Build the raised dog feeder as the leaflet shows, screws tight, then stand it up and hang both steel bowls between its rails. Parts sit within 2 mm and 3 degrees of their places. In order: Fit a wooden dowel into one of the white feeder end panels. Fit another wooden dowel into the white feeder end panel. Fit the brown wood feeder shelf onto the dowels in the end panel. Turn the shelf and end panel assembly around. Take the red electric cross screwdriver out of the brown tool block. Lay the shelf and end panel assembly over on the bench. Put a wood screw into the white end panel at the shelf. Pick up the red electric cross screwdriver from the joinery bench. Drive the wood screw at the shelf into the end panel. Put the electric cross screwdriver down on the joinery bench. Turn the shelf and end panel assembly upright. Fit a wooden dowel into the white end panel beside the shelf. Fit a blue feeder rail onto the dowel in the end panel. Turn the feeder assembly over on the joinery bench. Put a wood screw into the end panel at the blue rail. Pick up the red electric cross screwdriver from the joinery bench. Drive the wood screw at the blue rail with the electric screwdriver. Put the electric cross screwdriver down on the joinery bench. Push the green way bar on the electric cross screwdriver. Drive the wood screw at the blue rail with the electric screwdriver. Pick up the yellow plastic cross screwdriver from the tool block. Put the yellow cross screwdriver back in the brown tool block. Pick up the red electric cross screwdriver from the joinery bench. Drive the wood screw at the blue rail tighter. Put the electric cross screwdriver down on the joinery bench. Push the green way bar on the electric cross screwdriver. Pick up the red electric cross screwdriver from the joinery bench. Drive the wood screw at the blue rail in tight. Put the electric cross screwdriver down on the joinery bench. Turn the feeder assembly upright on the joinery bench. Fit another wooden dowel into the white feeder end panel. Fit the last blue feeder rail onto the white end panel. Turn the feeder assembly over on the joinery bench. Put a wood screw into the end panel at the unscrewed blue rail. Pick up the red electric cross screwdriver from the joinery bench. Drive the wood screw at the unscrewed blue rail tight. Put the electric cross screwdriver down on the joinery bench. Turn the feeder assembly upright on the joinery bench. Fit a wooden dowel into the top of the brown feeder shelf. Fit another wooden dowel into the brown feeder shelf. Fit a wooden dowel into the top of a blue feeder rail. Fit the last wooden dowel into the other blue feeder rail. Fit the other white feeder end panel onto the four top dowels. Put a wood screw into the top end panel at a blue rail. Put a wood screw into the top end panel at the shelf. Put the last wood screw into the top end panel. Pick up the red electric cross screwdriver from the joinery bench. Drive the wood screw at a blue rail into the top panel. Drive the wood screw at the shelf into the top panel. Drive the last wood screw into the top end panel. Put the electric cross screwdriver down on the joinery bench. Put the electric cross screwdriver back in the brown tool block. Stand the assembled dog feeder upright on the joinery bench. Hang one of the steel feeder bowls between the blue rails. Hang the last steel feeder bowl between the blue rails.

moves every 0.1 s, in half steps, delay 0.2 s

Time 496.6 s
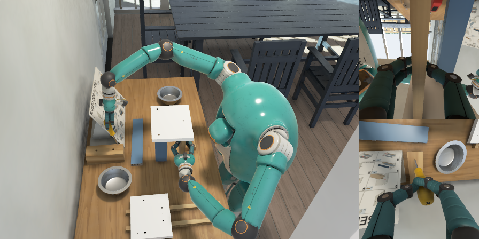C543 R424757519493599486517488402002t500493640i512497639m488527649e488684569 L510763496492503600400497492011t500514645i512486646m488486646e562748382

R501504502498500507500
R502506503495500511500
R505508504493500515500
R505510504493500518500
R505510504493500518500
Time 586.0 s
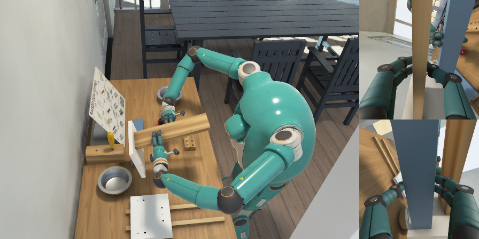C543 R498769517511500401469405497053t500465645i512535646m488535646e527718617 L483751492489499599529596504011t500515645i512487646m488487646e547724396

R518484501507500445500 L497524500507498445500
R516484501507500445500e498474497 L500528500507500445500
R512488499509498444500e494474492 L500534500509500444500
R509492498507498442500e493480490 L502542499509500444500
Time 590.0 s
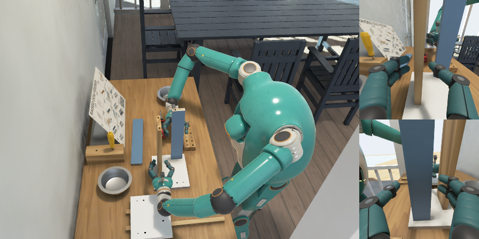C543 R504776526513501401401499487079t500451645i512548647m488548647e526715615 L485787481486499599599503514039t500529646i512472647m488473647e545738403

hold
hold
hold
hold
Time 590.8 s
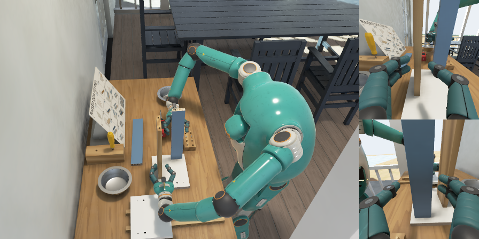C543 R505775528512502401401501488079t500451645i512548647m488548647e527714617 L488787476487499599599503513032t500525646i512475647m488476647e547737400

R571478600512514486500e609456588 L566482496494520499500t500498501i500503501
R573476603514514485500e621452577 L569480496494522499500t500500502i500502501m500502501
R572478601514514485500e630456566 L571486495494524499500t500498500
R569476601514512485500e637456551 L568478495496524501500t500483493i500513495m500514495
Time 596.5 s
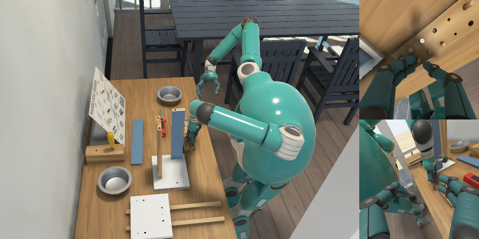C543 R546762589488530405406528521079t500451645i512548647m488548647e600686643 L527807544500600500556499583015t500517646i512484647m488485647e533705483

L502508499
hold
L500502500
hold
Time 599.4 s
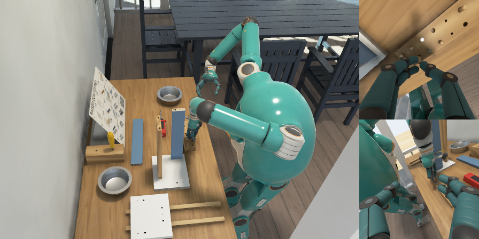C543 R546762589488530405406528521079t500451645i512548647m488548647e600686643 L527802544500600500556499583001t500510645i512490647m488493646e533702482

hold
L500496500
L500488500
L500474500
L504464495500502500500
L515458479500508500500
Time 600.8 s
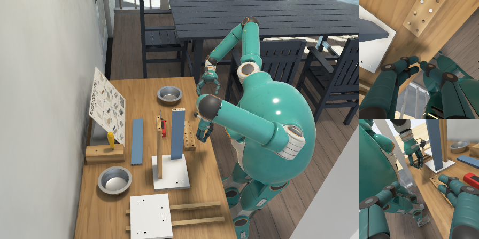C543 R546762589488530405406528521079t500451645i512548647m488548647e600686643 L541786521500600501579500561001t500510645i512490647m488493646e532681461

L461514407499526498500e500500416
L459516404497526500500
L457514408498524501500
L450516415500516500500
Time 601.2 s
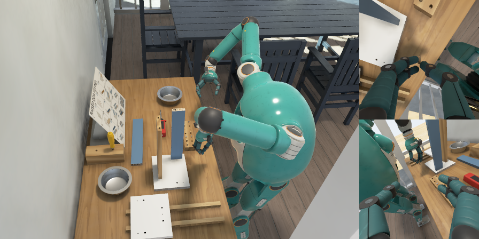C543 R546762589488530405406528521079t500451645i512548647m488548647e600686643 L534788501501600500590499544001t500510645i512491647m488493646e532681442

L440516425
L426518440500496500500
L421520454498486501500e500524473
L432528468498484501500e494526492
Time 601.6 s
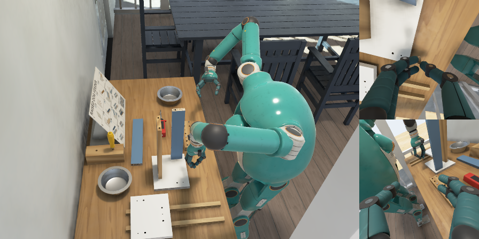C543 R546762589488530405406528521079t500451645i512548647m488548647e600686643 L525791485501600500594499535001t500510645i512491647m488493646e534684429

L449534478500488500500e492530499
L471536487500494500500
L489528495
L498518501
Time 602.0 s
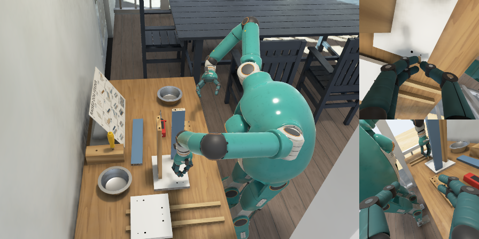C543 R546762589488530405406528521079t500451645i512548647m488548647e600686643 L510797477501600500590499544001t500510645i512491647m488493646e533690425

hold
hold
hold
hold
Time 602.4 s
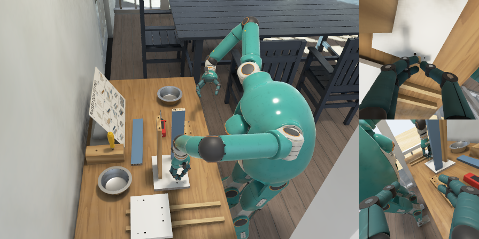C543 R546762589488530405406528521079t500451645i512548647m488548647e600686643 L509801477501600500590499545001t500510645i512491647m488493646e532693426

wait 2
L499506498
L495510496
L492518496
L488520497
L489518495
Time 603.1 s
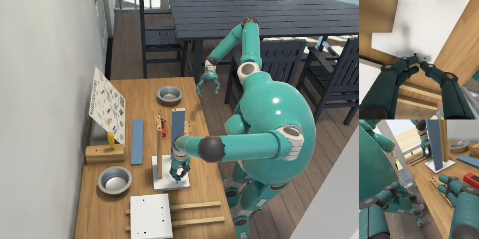C543 R546762589488530405406528521079t500451645i512548647m488548647e600686643 L509803476501600500590499545001t500510645i512491647m488493646e532694426

L493512498
L496506498
hold
hold
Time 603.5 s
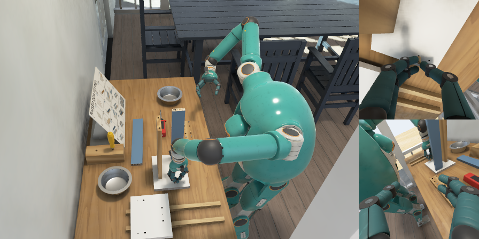C543 R546762589488530405406528521079t500451645i512548647m488548647e600686643 L506806475501600500590499545001t500510645i512491647m488493646e531698426

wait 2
L500500500
L500502500
L502506499
L500508497
L500508497
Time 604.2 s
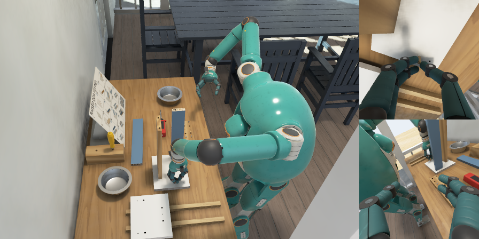C543 R546762589488530405406528521079t500451645i512548647m488548647e600686643 L506807475501600500590499545001t500510645i512491647m488493646e531698426

L500508500
L500506500
hold
hold
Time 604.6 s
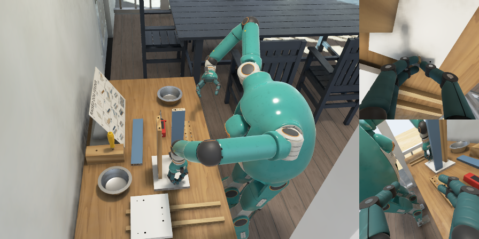C543 R546762589488530405406528521079t500451645i512548647m488548647e600686643 L506808475501600500590499544001t500510645i512491647m488493646e531699426

hold
L500498500
L500496500
L500494500
L498494501
Li500501500
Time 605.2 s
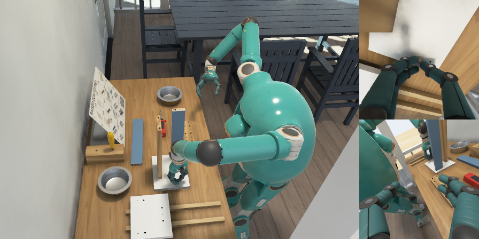C543 R546762589488530405406528521079t500451645i512548647m488548647e600686643 L506808475501600500590499545001t500510646i512491647m488493646e531699426

hold
hold
L500500500
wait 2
L500498500
hold
L499498498
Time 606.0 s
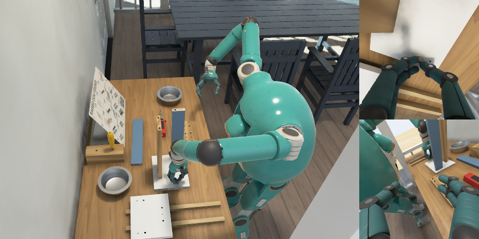C543 R546762589488530405406528521079t500451645i512548647m488548647e600686643 L506807475501600500590499545000t500509645i512492646m488493646e531698426

L500502497
L500506497
L502508499
L500506500
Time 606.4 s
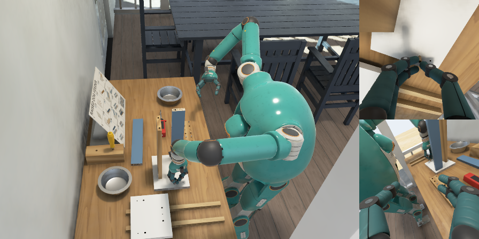C543 R546762589488530405406528521079t500451645i512548647m488548647e600686643 L506807475501600500590499545000t500509645i512492646m488493646e531698426

L500504500
hold
hold
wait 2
Lt500502500i500498500m500498500
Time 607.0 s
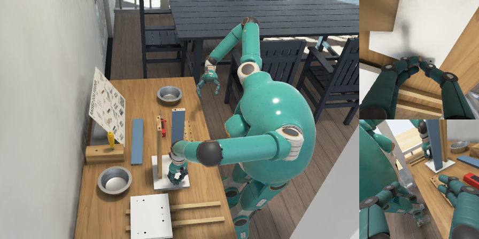C543 R546762589488530405406528521079t500451645i512548647m488548647e600686643 L506808475501600500590499545000t500509645i512491647m488493646e531699426

Lt500503500i500497500m500497500
Lt500505500i500496500m500495500
Lt500507500i500493500m500492500
hold
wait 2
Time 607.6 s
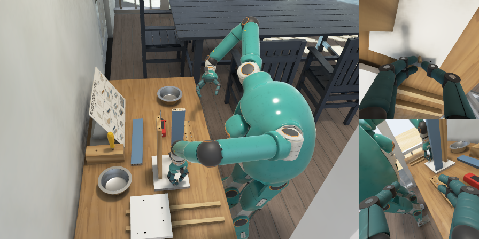C543 R546762589488530405406528521079t500451645i512548647m488548647e600686643 L506808475501600500590499545010t500514645i512487647m488488646e531699426

hold
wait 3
L500496500
L500488500
L500476500
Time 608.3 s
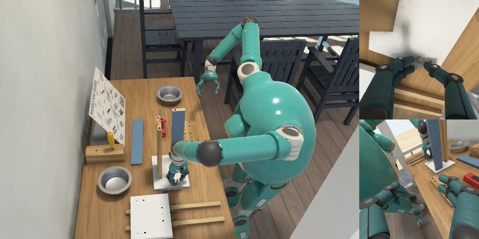C543 R546762589488530405406528521079t500451645i512548647m488548647e600686643 L506808475501600500590499545017t500518645i512483647m488484646e531699426

L500470500
L500470500e506474498
L500478500
L500488500
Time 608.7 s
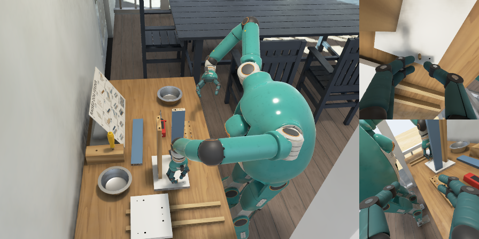C543 R546762589488530405406528521079t500451645i512548647m488548647e600686643 L506803475500600500590500545017t500518645i512483647m488484646e532696425

hold
hold
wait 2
L519494499496500498500t500509500i500491500m500491500
L540484498489500495500t500517500i500483500m500482500
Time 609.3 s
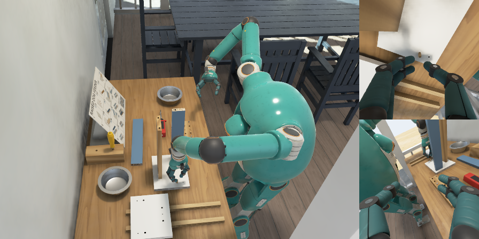C543 R546762589488530405406528521079t500451645i512548647m488548647e600686643 L506801475501600500590499545017t500518645i512483647m488484646e532694425

L572470497482498493500t500524500i500476500m500475500
L596462496477498489500t500523500i500477500m500476500e506450528
L612456494473500487500m500484500e507448537
L617456494472500486500e506452542
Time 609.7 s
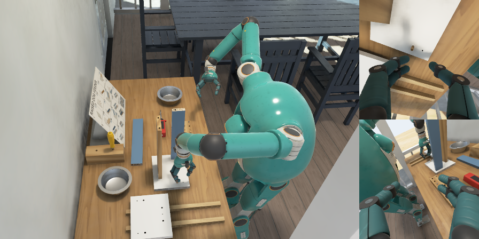C543 R546762589488530405406528521079t500451645i512548647m488548647e600686643 L518796474505599491589500545055t500537646i512465647m488465646e533686428

L614456493472500486500e507456547
L607460494475498486500e506468548
L581468495480498490500
L555480497487500492500
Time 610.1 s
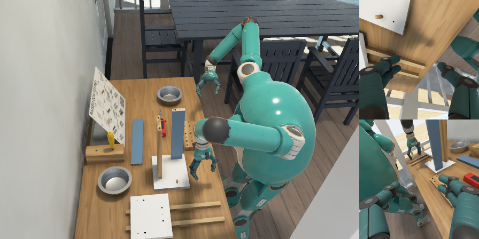C543 R546762589488530405406528521079t500451645i512548647m488548647e600686643 L540788473513596474589500545077t500548645i512454647m488453646e535679435

L526490498494500495500
R500500500
L500500500
hold
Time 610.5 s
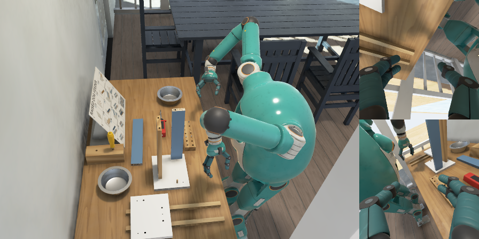C543 R546762589488530405406528521079t500451645i512548647m488548647e600686643 L552783472517592465589501545078t500548645i512453647m488453646e535675441

hold
B498496495
B495489486
B492481476
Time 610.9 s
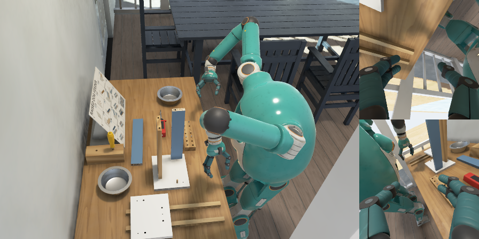C543 R546762589487530406406528521079t500451645i512548647m488548647e600686643 L552783472518592464589500545078t500548645i512453647m488453646e535675441

B489475469
B487471464
B485469461
B485468459
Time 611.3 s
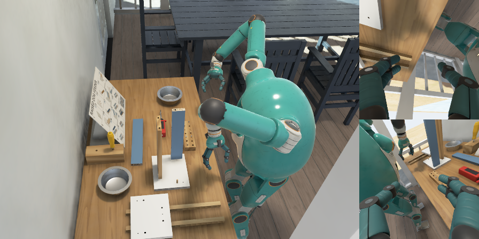C543 R557762605479530407409528530079t500451645i512548647m488548647e616686654 L552783488515592463593500537078t500548645i512453647m488453646e533675459

B486470462
B488474467
B491480474
B494487483
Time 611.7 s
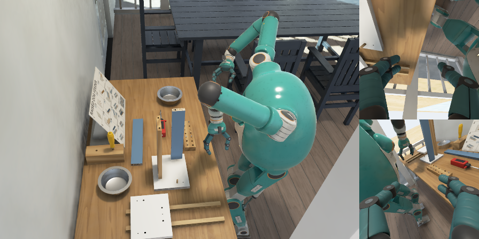C543 R571762623469530410412528539079t500451645i512548647m488548647e633686664 L555783506511592461596500527078t500548645i512453647m488453646e532675477

B498495492
B504496491
B511492479
B519484463
